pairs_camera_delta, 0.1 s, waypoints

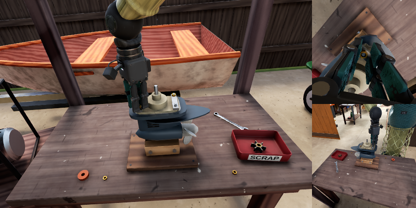R -55 -5 535, 8 82 56, -52 -45 73, 18. Base. Camera 553, -7 -82 -56

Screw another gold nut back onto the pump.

position x=+0 y=+2 z=+2 rotation rx=-1.0 ry=-10.2 rz=-6.9 | base forward=+0 left=+0 turn_left=+0.1
